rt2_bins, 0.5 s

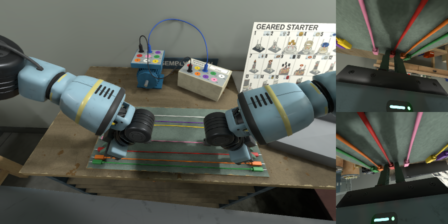R 399 -255 876, 5 -71 -70, 100 6 0, 16. L 371 247 876, -4 70 -71, -100 -5 1, 14. Base. Camera 170 7 1348, 63 6 -77, 9 -100 0

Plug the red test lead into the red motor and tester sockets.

0 133 131 144 143 121 119 254 134 127 145 115 120 136 254 128 128 128
